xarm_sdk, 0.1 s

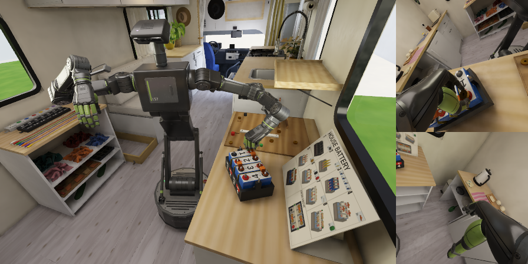R 380 -210 382, 0 -1 -100, 92 39 0, 96, tips 15 -12 123, 21 106 124, 4 106 125, -13 107 122, -28 104 102. L 287 462 135, 1 0 -100, -24 97 0, 11, tips 17 -28 124, 15 -64 125, 7 -44 67, -10 -42 60, -21 -40 55. Base. Camera 1005 282 726, -82 -10 -56, -7 100 -7
right.set_servo_cartesian([380.3, -209.9, 381.9, -180.0, 0.5, 113.0])
right.set_gripper_position(850)
right.move_thumb(15.0, -12.1, 123.1)
right.move_index(21.1, 105.7, 124.2)
right.move_middle(4.0, 106.3, 125.3)
right.move_ring(-12.5, 106.7, 121.6)
right.move_little(-28.1, 104.4, 102.2)
left.set_servo_cartesian([287.0, 462.1, 134.8, -179.7, 0.3, -166.3])
left.set_gripper_position(100)
left.move_thumb(17.1, -28.0, 123.6)
left.move_index(15.2, -64.4, 125.3)
left.move_middle(6.7, -44.0, 67.1)
left.move_ring(-9.7, -42.1, 60.4)
left.move_little(-21.2, -40.5, 54.7)
base.move(0.0, 0.0, 0.0)

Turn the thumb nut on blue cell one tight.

right.set_servo_cartesian([380.1, -210.1, 381.9, -180.0, 0.5, 113.0])
right.move_thumb(14.9, -12.0, 123.1)
left.set_servo_cartesian([286.8, 461.9, 135.1, -179.7, 0.3, -166.3])
left.set_gripper_position(0)
left.move_thumb(13.8, -42.0, 120.8)
left.move_index(17.3, -49.8, 121.4)
left.move_middle(6.6, -44.5, 67.9)
left.move_ring(-9.8, -42.1, 60.6)
left.move_little(-21.0, -40.5, 55.2)
base.move(0.2, 0.0, 0.0)
